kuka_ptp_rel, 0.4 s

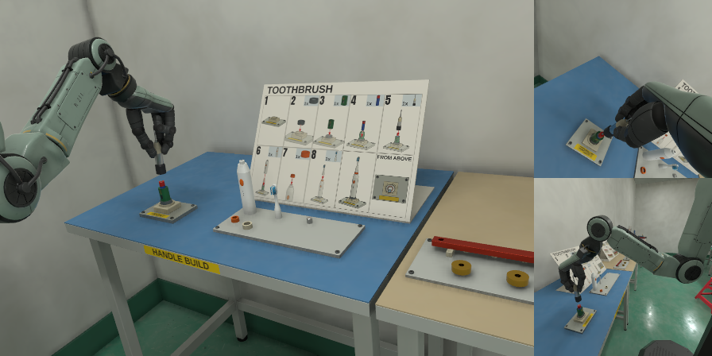R joints -34 2 120 -11 -86 15, 495 256 173, 0 0 -100, 96 28 0, 8, tips 21 44 148, 30 72 150, 9 69 150, -13 52 67. Torso joints 745. Camera 48 -705 445, 59 73 -35, 74 -66 -13

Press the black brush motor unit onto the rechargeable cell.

PTP_REL {A1 -1.02, A2 -0.41, A3 -1.67, A4 -0.64, A5 2.05, A6 0.88}
GRIP(0.0)
SET_thumb({thumb_x -2.1, thumb_y -7.1, thumb_z 4.0})
SET_index({index_x 0.6, index_y 3.2, index_z 1.2})
SET_middle({middle_x 0.4, middle_y 2.8, middle_z 2.0})
